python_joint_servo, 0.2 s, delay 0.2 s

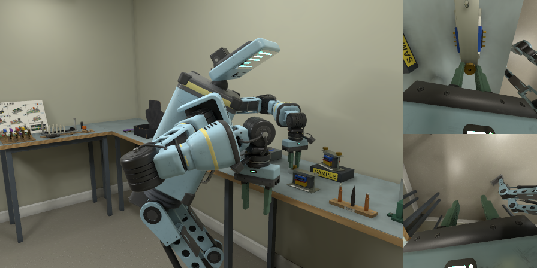R joints -41 61 83 135 91 -107 -45, 228 -503 170, 0 0 -100, -88 47 0, 49. L joints 116 36 -98 112 87 -83 -166, 451 135 95, 0 0 -100, -88 -47 0, 25. Torso joints 414. Base. Camera 157 -1325 541, -9 97 -20, 100 9 -1
right.servo_j([-0.721, 1.062, 1.442, 2.348, 1.590, -1.863, -0.793])
right.gripper.move(0.049)
left.servo_j([2.024, 0.627, -1.703, 1.950, 1.523, -1.449, -2.896])
left.gripper.move(0.025)
torso.move(0.414)
base.move(0.000, 0.000, 0.000)

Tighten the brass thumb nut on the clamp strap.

left.servo_j([2.008, 0.629, -1.684, 1.950, 1.515, -1.462, -2.524])
left.gripper.move(0.040)
